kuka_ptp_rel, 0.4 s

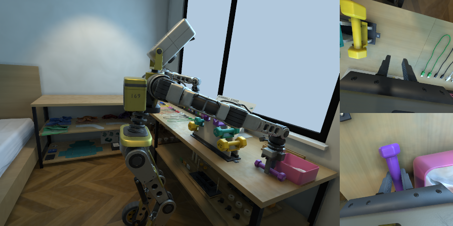R joints 73 37 -89 44 -92 74 -93, 566 -368 19, -1 0 -100, 98 19 -1, 24. L joints 105 60 -107 109 -84 84 -124, 419 270 182, 0 0 -100, -14 99 0, 32. Torso joints 406. Base. Camera -147 -930 471, 29 92 -25, 96 -28 8

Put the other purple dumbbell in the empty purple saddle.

R: PTP_REL {A1 6.62, A2 4.86, A3 0.67, A4 10.20, A5 -0.38, A6 6.90, A7 3.24}
R: GRIP(0.4)
L: PTP_REL {A1 -0.02, A2 -0.06, A3 -0.01, A4 -0.07, A5 0.01, A6 -0.01, A7 -0.01}
